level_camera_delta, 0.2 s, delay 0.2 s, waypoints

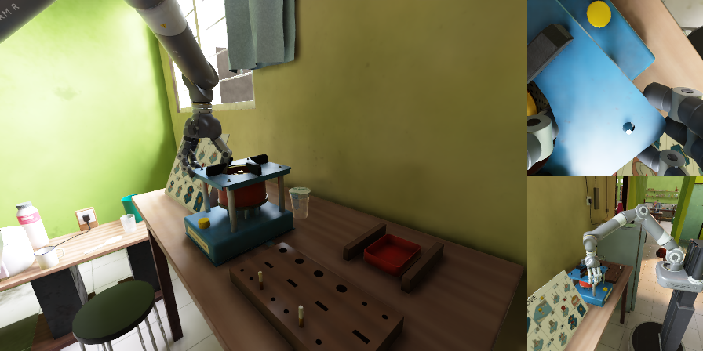R -202 185 742, -9 100 1, -99 -9 14, 90, tips 0 -59 175, 30 33 178, 0 55 178, -30 32 178. Base. Camera 400, -2 28 96, 100 7 0

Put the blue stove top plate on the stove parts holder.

R500491499500500496485t500534495i500481495m500481498r500482495 B500500500
